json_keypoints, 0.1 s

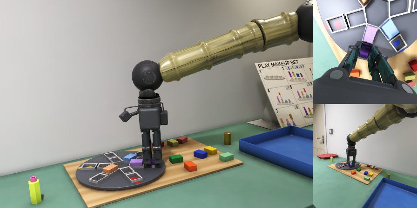R 816 6 50, -1 0 -100, 76 -65 0, 30. Camera 142 492 371, 78 -59 -20, -61 -79 -5
{"arm": {"points": [816.5, 6.0, 170.1, 796.7, 21.5, 50.2, 834.6, -10.5, 50.1]}}

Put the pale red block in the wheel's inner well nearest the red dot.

{"arm": {"points": [821.4, -3.8, 191.9, 800.7, 10.6, 72.0, 840.4, -19.1, 71.8]}}
